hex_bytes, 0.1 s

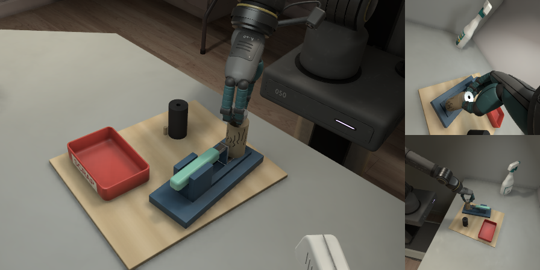R 77 387 514, 1 100 1, -44 2 -90, 16, tips 13 25 104, 20 54 105, 6 52 105. Camera 1259, 4 65 76, 100 -6 0

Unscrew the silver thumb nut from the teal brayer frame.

8028057FF806802598FC78008117F9800800800800800800
